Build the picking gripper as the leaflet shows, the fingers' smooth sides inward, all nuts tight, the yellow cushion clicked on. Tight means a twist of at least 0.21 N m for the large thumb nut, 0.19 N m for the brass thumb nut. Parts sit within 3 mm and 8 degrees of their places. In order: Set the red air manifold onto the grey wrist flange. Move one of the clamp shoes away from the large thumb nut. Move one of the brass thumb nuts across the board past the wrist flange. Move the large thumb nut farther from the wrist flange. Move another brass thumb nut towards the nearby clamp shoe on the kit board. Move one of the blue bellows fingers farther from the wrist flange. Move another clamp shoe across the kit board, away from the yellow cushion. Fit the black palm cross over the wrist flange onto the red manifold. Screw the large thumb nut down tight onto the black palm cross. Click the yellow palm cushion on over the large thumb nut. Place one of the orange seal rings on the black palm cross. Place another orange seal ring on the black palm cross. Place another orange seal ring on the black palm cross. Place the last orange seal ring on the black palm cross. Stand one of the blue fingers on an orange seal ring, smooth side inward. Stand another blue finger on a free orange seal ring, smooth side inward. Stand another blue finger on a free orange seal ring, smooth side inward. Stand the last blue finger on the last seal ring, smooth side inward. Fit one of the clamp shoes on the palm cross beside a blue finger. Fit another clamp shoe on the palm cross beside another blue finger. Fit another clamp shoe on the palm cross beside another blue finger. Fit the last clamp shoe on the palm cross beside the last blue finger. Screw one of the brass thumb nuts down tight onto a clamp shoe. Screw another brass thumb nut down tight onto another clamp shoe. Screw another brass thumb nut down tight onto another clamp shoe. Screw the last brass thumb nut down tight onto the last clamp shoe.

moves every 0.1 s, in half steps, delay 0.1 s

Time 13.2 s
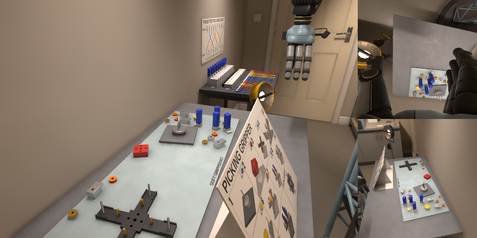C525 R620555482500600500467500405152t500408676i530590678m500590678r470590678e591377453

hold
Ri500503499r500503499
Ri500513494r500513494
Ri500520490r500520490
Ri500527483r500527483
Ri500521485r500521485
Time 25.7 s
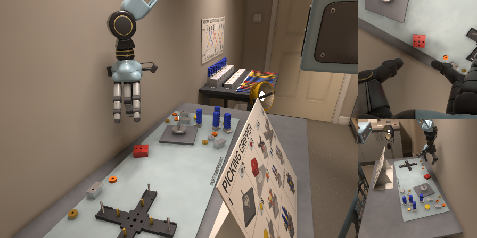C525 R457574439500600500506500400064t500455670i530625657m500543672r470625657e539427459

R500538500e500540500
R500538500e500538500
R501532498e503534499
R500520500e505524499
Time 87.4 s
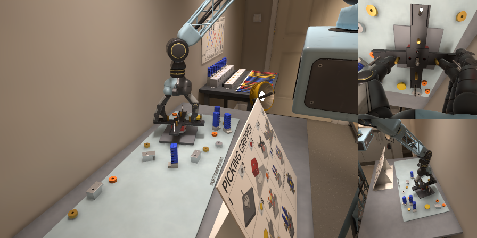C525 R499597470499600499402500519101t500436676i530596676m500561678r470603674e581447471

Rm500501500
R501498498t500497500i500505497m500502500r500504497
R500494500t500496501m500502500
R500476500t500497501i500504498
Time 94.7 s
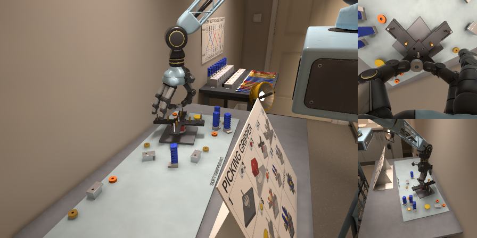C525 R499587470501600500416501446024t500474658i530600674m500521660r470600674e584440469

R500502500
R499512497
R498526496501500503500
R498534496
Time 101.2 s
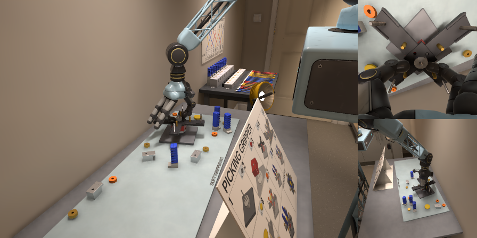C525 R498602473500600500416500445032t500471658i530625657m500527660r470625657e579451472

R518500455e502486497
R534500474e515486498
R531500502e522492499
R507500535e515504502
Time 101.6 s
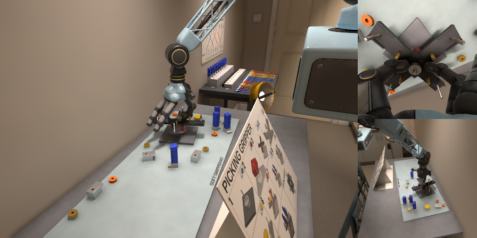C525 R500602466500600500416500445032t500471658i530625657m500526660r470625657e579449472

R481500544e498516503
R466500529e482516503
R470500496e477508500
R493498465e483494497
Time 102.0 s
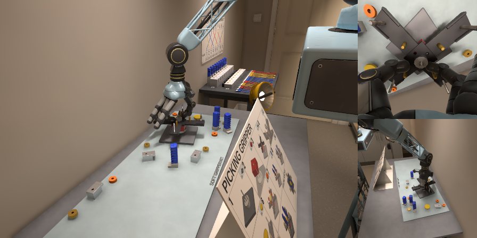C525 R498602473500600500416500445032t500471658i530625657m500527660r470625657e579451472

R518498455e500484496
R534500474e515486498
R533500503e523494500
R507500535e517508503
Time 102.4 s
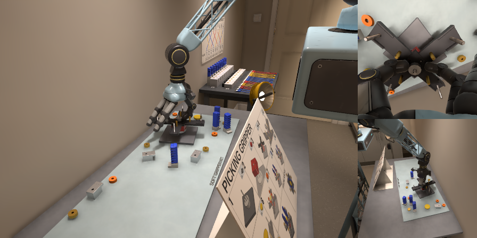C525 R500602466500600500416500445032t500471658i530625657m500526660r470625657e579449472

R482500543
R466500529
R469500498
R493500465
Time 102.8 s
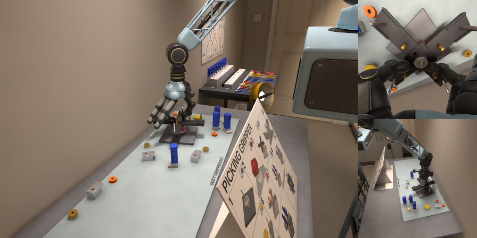C525 R498602473500600500416500445032t500471658i530625657m500527660r470625657e579451472

R519500456e502486497
R534500474e522490499
R531500502e523496500
R507498535e515504502
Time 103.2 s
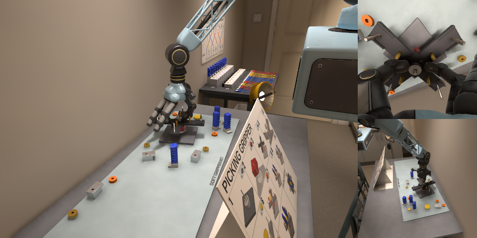C525 R500602466500600500416500445032t500471658i530625657m500526660r470625657e579449472

R481500544e500518504
R466500529
R470502496
R493498465
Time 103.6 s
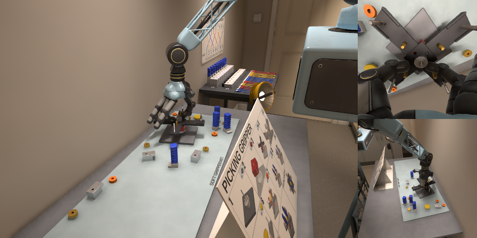C525 R498602473500600500416500445032t500471658i530625657m500527660r470625657e579451472

R516498454
R520500466
hold
R499500497t500502499
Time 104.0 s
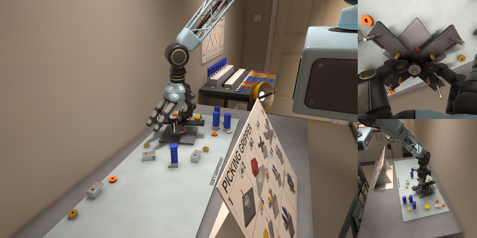C525 R499602466500600500416500445032t500470658i530625657m500526660r470625656e577449472

Rt500502499
R502498501t500503499
R511500509e515504502
R521500519e524504503
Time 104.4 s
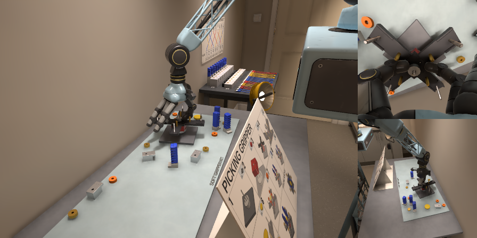C525 R499602466500600500416500445031t500471658i530625657m500526660r470625656e577448472

R507500535e512508503
R482498543t500499500e498514503
R465500528m500497499e482518503
R469500498m500496499
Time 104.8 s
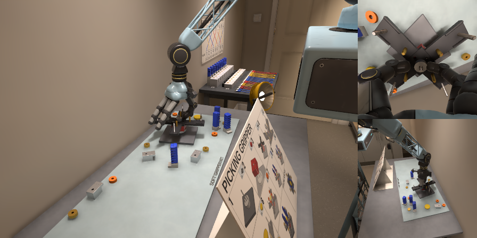C525 R499602471500600500416500445033t500473657i530625657m500529661r470625656e580450472

R493500465m500499500
R518500455
R534500474t500501500
R531500502e528494500
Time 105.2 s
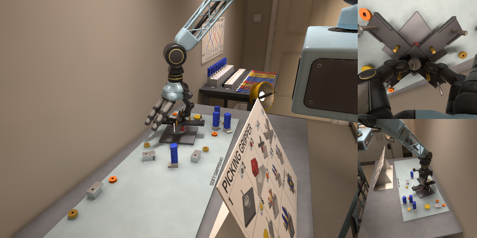C525 R497602468500600500416500445033t500470658i530625657m500526660r470625656e577449472

R508500533e521508503
R483500544e500518504
R467500527e480514502
R470502496m500496499e472508500
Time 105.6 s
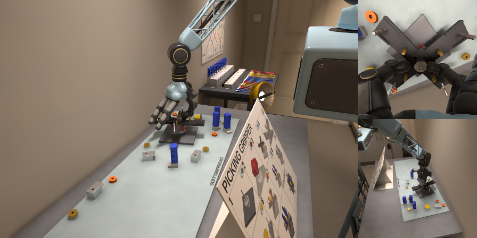C525 R499602471499600500416500445034t500471658i530625657m500529661r470625656e580450472

R491500464e485496498
R518498457e502484497
R534500474e520484498
R531500502e522492499
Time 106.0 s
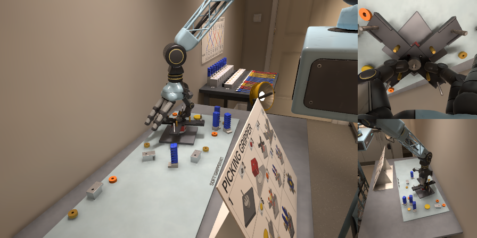C525 R497602468500600500416500445033t500470659i530625657m500526660r470625656e577450472

R507500532e511506502
R482500543m500501500e498516503
R467500527m500498499e482516503
R469500498m500496499e477506500
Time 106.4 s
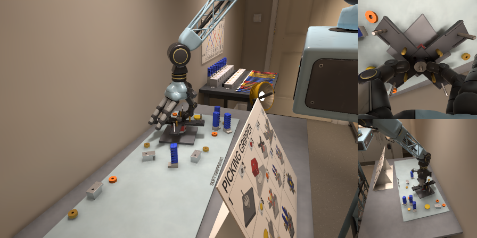C525 R499602471500600500416500445034t500471658i530625657m500529661r470625656e579450472

R492498467m500498499e485494498
R519500456m500499500e502486497
R534500474e520486498
R531500502
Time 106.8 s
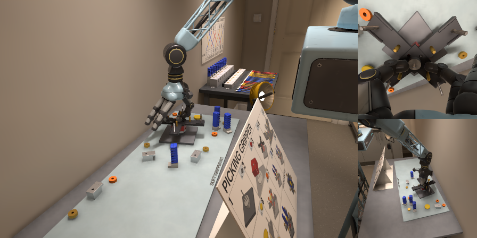C525 R498602468500600500416500445032t500470658i530625657m500526660r470625656e577449472

R506498534
R482500543
R467500527
R469502498e478510501
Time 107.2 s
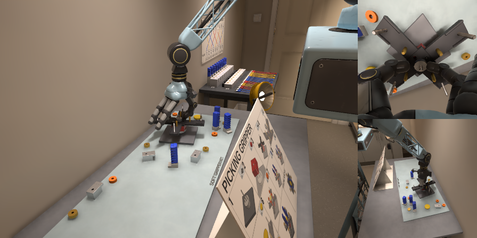C525 R499602471500600500416500445034t500471658i530625657m500529661r470625656e579449472

R493500465e485498498
R519500456e502486497
R534498474e520486498
R531498502
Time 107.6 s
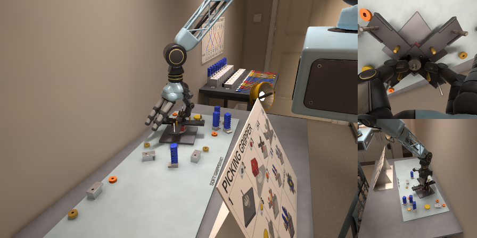C525 R498602468500600500416500445033t500470658i530625657m500526660r470625656e577449472

R507500535
R482502543
R466502526
R469500498e478510501
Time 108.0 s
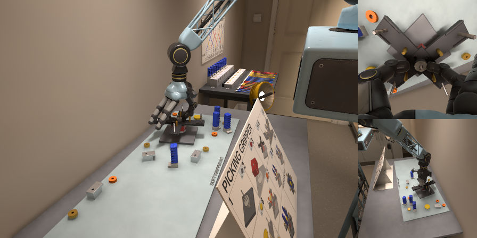C525 R499602471500600500416500445034t500471658i530625657m500529661r470625656e579449472

R493498465e489496498
R519498456e502486497
R534500474e515486498
R530500504e523494500
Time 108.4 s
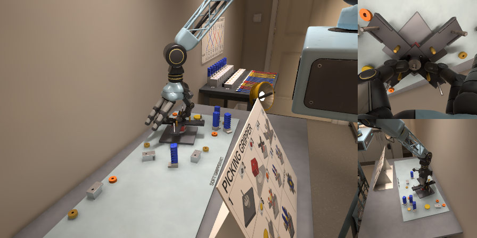C525 R498602468500600500416500445033t500470658i530625657m500526660r470625656e577449472

R507500535e515506502
R482500543e498516503
R467500527e482516503
R469502498e474508501
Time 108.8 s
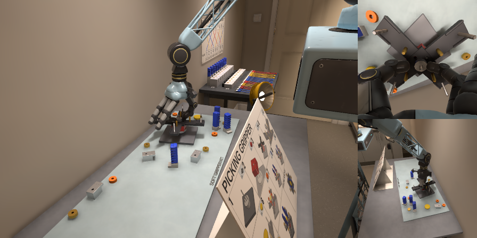C525 R499602471500600500416500445035t500471658i530625657m500530661r470625656e579449472

R493500465e483494497
R516500454e496486495
R520498463e507486497
hold
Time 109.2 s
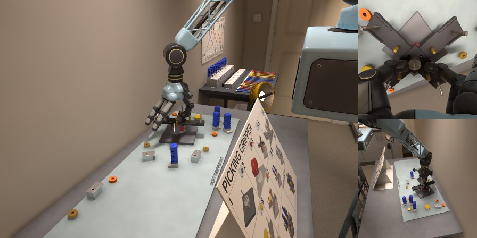C525 R497602468500600500416500445033t500469659i530625657m500526660r470625656e577449472

R499500497t500502499
Rt500502499
Rt500500499m500502500
R503500507
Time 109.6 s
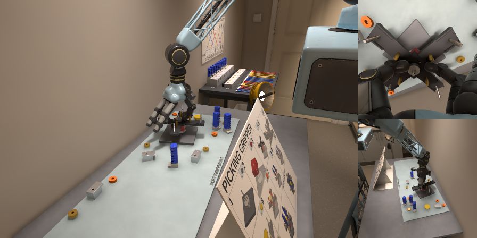C525 R499602466500600500416500445032t500471658i530625657m500526660r470625656e577448471

R508500514500496500500t500499500m500502500
R506496517500482500500t500499500
R499490513500464500500e509502501
R492488509501456498500e506502501
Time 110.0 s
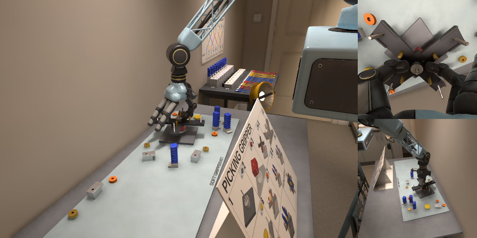C525 R500602468500600500419500441034t500470658i530625657m500528660r470625656e578448472

R493490508501456498500t500502501m500498500
R497494505500472500500t500505501m500495500
Rt500505500m500495500
Rt500504500m500495500
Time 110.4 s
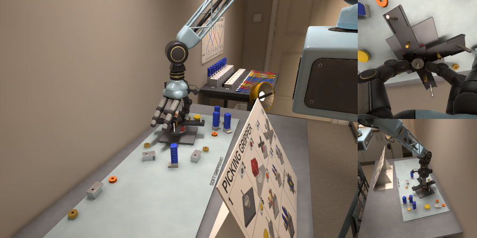C525 R498600470500600500439500421031t500472658i530625657m500526660r470625656e579449472

Rt500503500m500495500
Rt500503500m500495500
Rt500503500m500495500
Rt500504499m500500499
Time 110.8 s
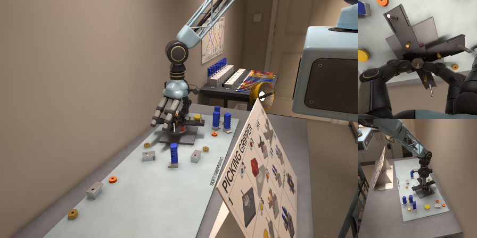C525 R498600469500600500439500421022t500476658i530625657m500521661r470625656e580449472

Rt500504499m500500499
Rt500499499m500498499
Rt500504497i500497503m500488495r500496503
Rt500509495i500493506m500480490r500493506
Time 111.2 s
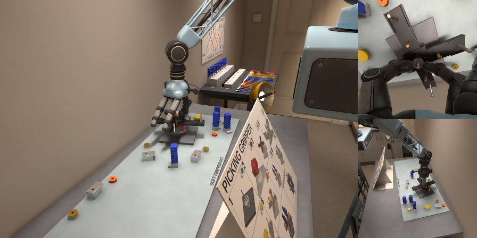C525 R498600470500600500439500421020t500478658i530625657m500522661r470625656e580449472

R500500500500506500500t500514492i500493506m500474485r500493506
R502500501500534500500i500492506r500492506
R502500501500564500500t500515492i500492506r500492506e490492497
R502500501500582500500i500492506r500492506e490492497
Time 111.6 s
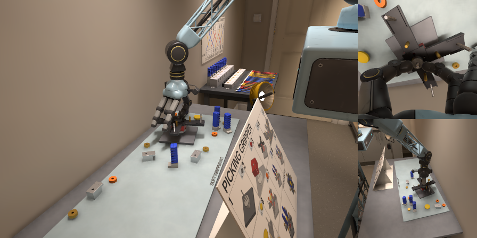C525 R498600469500600500432500427019t500478658i530618663m500520661r470617663e579448472

R500500500500580500500i500492505r500492505
R500500500500552500500i500492505r500492505
Ri500492505r500492505
Rt500515491i500492505r500492505
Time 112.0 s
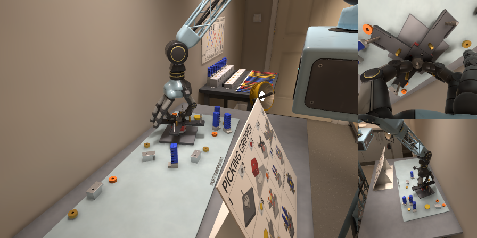C525 R498600470500600501405500469018t500478658i530607670m500520661r470607670e576446471

hold
R500500500498502499500t500511493i500497501m500480489r500496502
Rt500504498i500502499m500493497r500499500
Rt500499500i500504498m500501500r500501499
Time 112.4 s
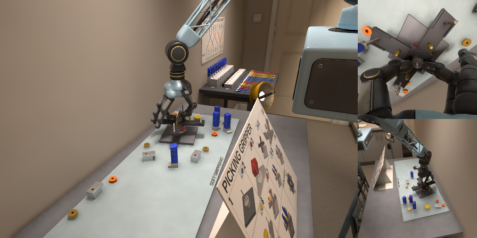C525 R498599470500600501405500470018t500478658i530600675m500520661r470604672e577446471

hold
Rt500499500m500502500
Rt500498500m500502500
Rt500496500m500504500
Rt500493500i500507495m500506500r500504497
Rt500493500i500513491m500507499r500507495
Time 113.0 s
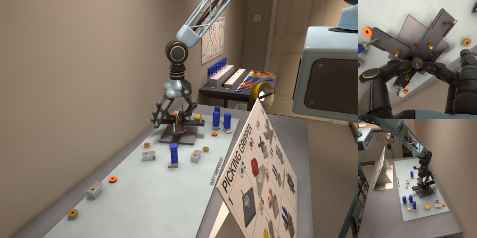C525 R498600470500600500405500470023t500476658i530603673m500522661r470606671e577446471

Ri500514490r500516489
Ri500513490m500502499r500514490
Ri500509493r500510492
Ri500506495
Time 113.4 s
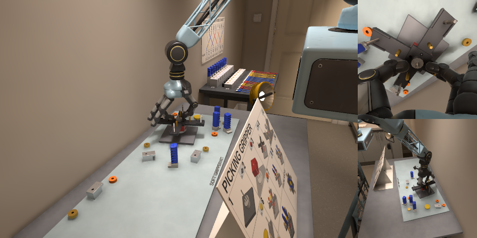C525 R498600470500600500405500470035t500470658i530618662m500529660r470621660e576446471

Rr500505496
R500500500500494500500e508506502
R500500500502466501500i500501499r500503497e514508504
R502500501502436501500
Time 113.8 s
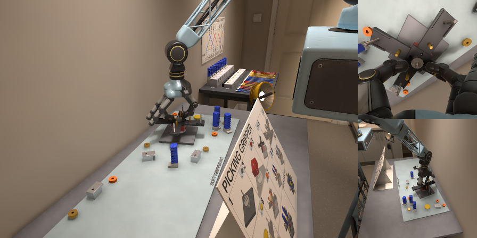C525 R498600470500600500405500469036t500469658i530624658m500528660r470624658e577446471

R503500499500418500500e514510504
R501500498500420500500t500502500m500498500
R502500501500448500500t500505500m500495500
Rt500505500
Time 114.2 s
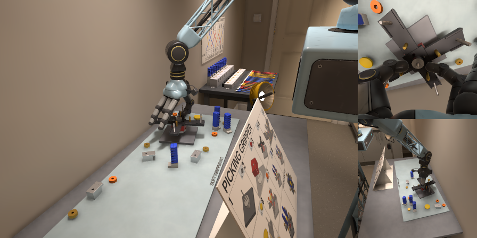C525 R499600470500600500432500427036t500469658i530624657m500528660r470624657e580448472

R500500500t500504500m500495500
Rt500503500m500495500
Rt500503500m500495500
Rt500503500m500501500
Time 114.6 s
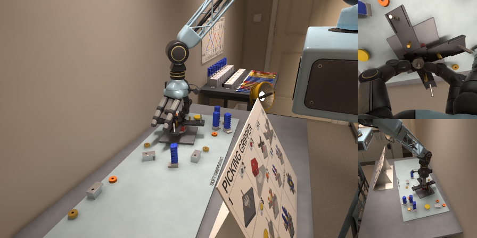C525 R499600470500600500439500421026t500474658i530624657m500523660r470624657e580448472

Rt500504500m500501500
Rt500504500
Rt500504500
Rt500504499
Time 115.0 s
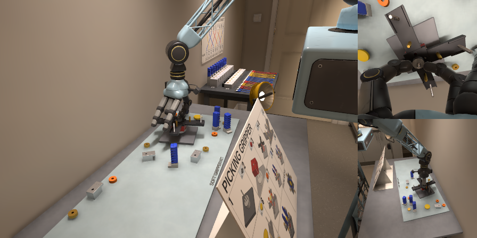C525 R499600470500600500439500421022t500478658i530624657m500524660r470624657e580448472

Rt500504499
Rt500499499m500499499
Rt500504497i500497503m500490496r500497503
Rt500509494i500493506m500481490r500493506
Rt500514492i500493506m500475486r500493506
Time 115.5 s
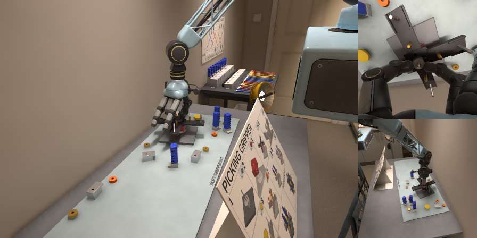C525 R499600470500600500439500421020t500480658i530624657m500523660r470624657e580448472

R500500500500506500500i500492506r500492506
R500500500500534500500i500492506r500492506e500498500
R500500500500564500500t500514491i500492506r500492506
R500500500500582500500i500492505r500492505e492492498
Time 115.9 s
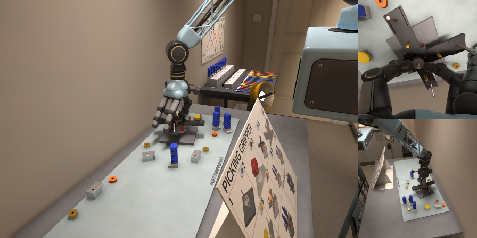C525 R499600470500600500432500427020t500480658i530614665m500523660r470615665e579448472

R498500499500582500500i500492505r500492505
R497500501499554502500i500492505r500492505
Ri500492505r500492504
hold
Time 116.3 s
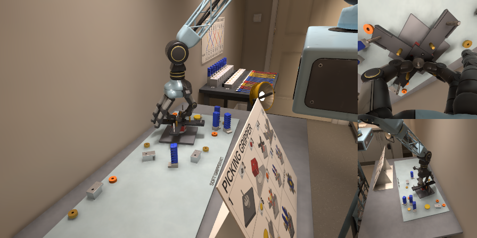C525 R499600470500600501405500468020t500479658i530605672m500523660r470605671e577446471

R501500498500502500500
Ri500499500r500493504
Rr500492504
Rt500512493m500481490r500494503
Rt500504498m500493497r500498501
